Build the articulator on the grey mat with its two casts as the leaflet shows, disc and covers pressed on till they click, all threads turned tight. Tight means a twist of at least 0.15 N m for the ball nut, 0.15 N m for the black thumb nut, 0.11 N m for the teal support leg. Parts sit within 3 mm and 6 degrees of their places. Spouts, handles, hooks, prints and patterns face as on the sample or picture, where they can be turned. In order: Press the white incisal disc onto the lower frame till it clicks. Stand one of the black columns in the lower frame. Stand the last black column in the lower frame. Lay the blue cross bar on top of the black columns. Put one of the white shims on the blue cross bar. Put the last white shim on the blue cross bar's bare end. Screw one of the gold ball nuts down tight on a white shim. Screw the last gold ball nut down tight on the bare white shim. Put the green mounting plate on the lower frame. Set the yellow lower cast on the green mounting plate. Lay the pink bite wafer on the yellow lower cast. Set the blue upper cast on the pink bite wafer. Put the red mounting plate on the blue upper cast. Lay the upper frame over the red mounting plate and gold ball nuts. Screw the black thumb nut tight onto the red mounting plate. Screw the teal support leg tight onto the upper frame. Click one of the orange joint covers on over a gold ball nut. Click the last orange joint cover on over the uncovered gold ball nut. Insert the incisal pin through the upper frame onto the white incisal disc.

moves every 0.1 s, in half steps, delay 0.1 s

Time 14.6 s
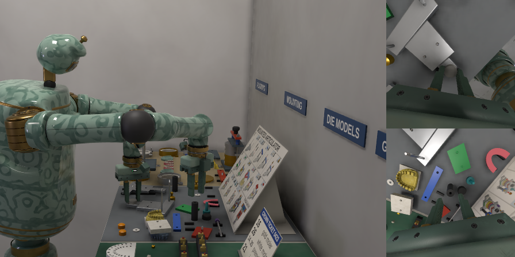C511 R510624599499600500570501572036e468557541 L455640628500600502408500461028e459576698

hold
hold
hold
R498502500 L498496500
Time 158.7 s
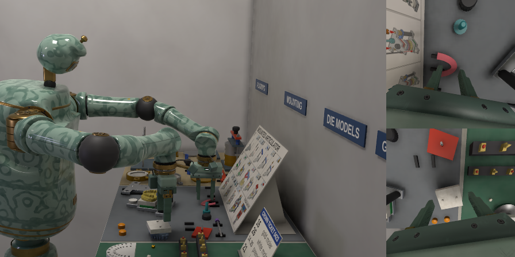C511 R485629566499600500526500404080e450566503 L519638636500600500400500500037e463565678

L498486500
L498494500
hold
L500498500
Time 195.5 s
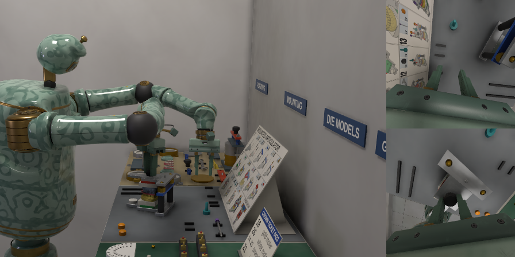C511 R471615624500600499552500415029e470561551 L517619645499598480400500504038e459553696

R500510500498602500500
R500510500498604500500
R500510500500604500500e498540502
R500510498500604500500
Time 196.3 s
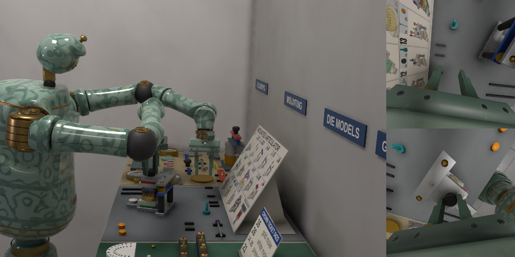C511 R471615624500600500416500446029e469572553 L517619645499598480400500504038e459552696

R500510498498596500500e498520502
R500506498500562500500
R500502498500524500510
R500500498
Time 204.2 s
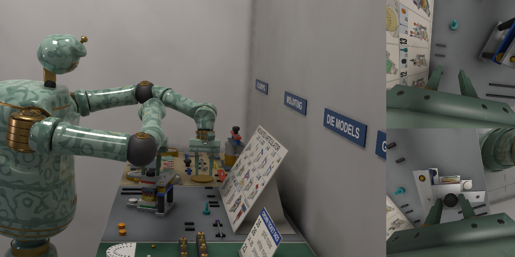C511 R471616624499600500400499509039e469576553 L517619645499598480400500504038e459553696

R498498500500492500500
R498498500500454500500
R498500500500416500500
R498500500500400500500e502476496
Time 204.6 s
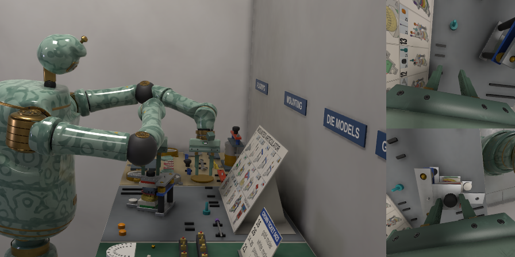C511 R471616624499600500400499494039e469574553 L517619645499598480400500504038e459552696

R498498500502396500500
R498498500502394500500
R498500500500394498500
R498498500500394498500
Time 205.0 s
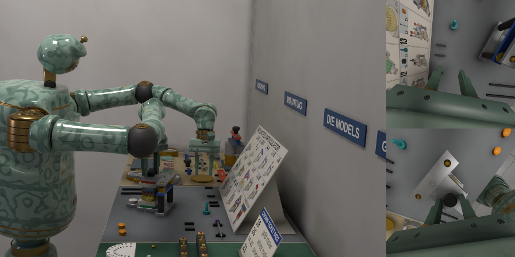C511 R471616624499600499434499425039e470568552 L517619645499598480400500504038e459553696

R498498500502394500500
R500498498502394502500
R500500498500394500500
R498500500500396500500
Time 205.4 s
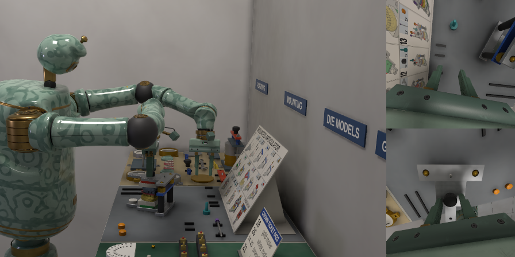C511 R471616623499600500508500400039e470562551 L517619645499598480400500504038e459553696

R498498500502394500500e498484498
R500498498502394500500
R500498498502394500500
R500500500500396500500
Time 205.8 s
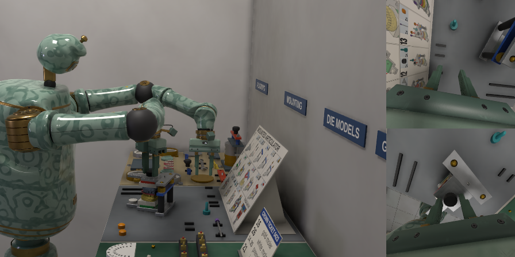C511 R471616623500600499577500436039e469557551 L517619645499598480400500504038e459552696

R500498500500394500500
R500498500502394500500
R500498500502394500500
R500500500502394500500
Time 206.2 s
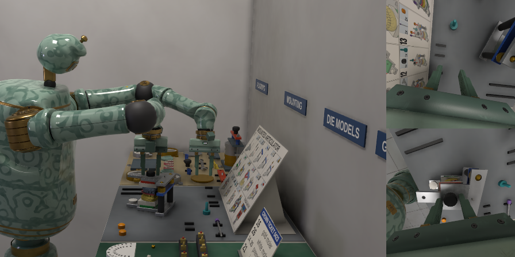C511 R471616623500600499599501510039e469552551 L517619645499598480400500504038e459552696

R500500502500394500500
R500498502500394500500
R498498502502396500500
R498498500502396500500
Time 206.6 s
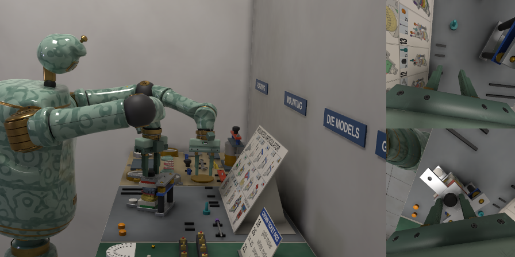C511 R471616623499600499562501579039e468548553 L517619645499598480400500504038e459552696

R500500500500394498500
R500500502500394500500
R498498502500394500500
R498498500502394500500
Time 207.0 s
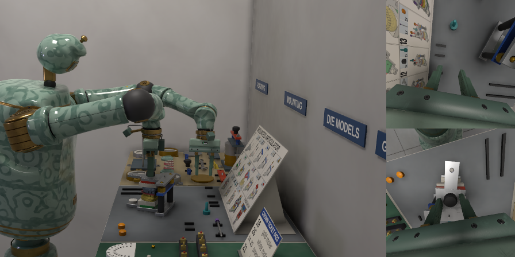C511 R471616624500600499487501599039e467545553 L517619645499598480400500504038e459552696

R498500500502402500500
R498500500500438500500
hold
R500498500
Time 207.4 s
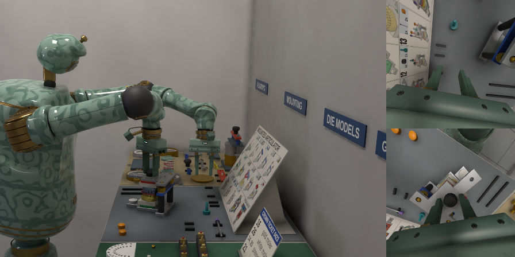C511 R471616624499600500429500570039e467543554 L517619645499598480400500504038e459552696

hold
R500498500500500500479
hold
R498500500
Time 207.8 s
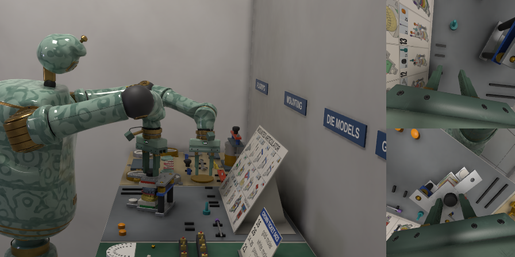C511 R471616624499600499428500569029e466543554 L517619645499598480400500504038e459552696

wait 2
R498504500
R498508500500508500500
R498510500500544500500e504516496
R498510500500584500500e506522496
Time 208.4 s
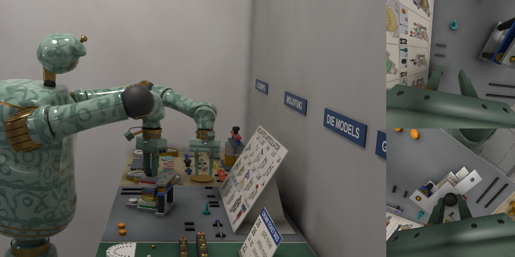C511 R471616624500600500429500571029e466543554 L517619645499598480400500504038e459552696

R500510498500604500500e506522498
R500510498500606500500
R498510498500608500500
R498510498500608500500
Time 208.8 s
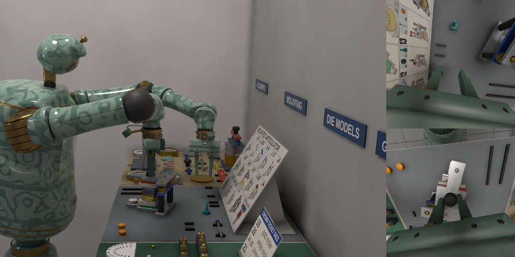C511 R471616624500600499491501600029e467546553 L517619645499598480400500504038e459553696

R498510498500608502500
R498510498500606502500
R498510500500606500500
R498510500500608500500e506532496
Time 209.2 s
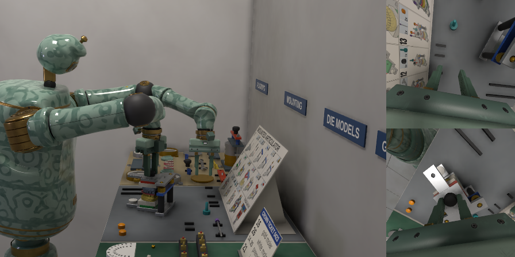C511 R471616623500600499565501576029e468548552 L517619645499598480400500504038e459553696

R498510500500608500500
R498510498500606500500
R498510500500606500500
R498510500500608500500
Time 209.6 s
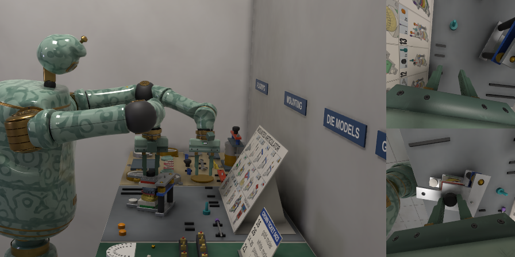C511 R471616623499600499600501506029e469553552 L517619645499598480400500504038e459553696

R498510500498608500500
R498510500498606500500
R500510500498606500500e502534498
R500510498498608500500
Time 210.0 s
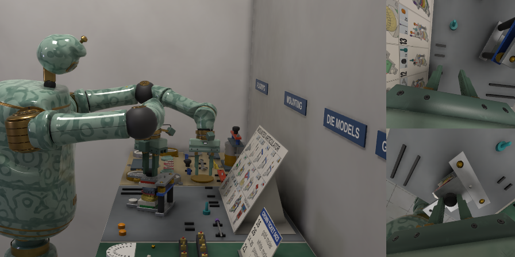C511 R471616623499600500574500432029e469557551 L517619645499598480400500504038e459553696

R500510500498608500500
R500510500498608500500
R500510500498608500500
R500510498498608500500
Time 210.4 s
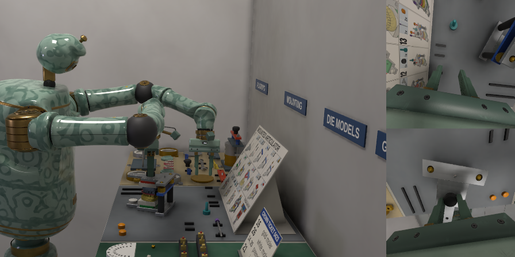C511 R471616624499600500503500400029e470563551 L517619645499598480400500504038e459552696

R500510498498606500500
R500510498498608500500e500540504
R500510498498608500500e498542506
R500510498500606500500
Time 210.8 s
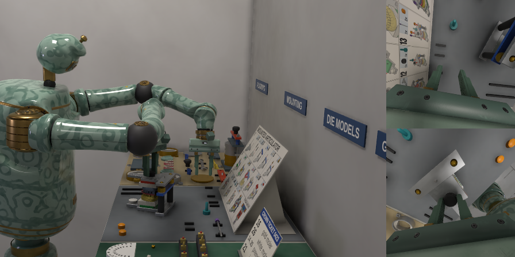C511 R471616624500600500430500428029e470569552 L517619645499598480400500504038e459552696

R500510498500608500500
R500510498500600500500
R502506498500564500500
R500500498500524500510
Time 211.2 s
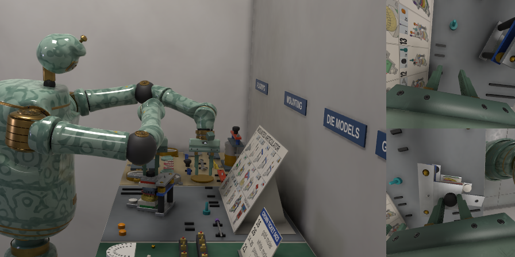C511 R471616624500600500400500498029e469575553 L517619645499598480400500504038e459552696

hold
hold
hold
R500498500500492500500
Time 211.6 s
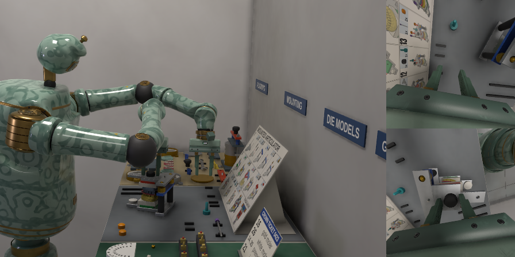C511 R471616624500600500400500508039e469576553 L517619645499598480400500504038e459552696

R500498500500456500500
R498500500500416500500
R496500500500398500500
R498498500500394500500
